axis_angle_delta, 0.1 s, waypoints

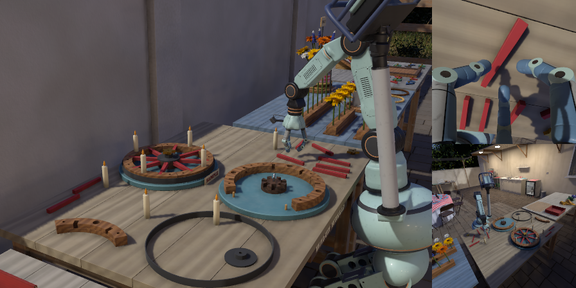R 340 -105 59, 0 1 -100, -29 -96 -1, 39, tips 0 -28 146, 24 14 146, -24 14 146. Base. Camera -268 1702 753, 45 -83 -34, -88 -48 1

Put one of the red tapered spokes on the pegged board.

position: 0.1 -0.8 -1.6; rotation: -0.50 0.32 -0.80 1.1; gripper: 4.0; thumb: 0.0 0.0 0.0; index: 0.0 0.0 0.0; middle: 0.0 0.0 0.0
base: 0.0 0.0 0.0
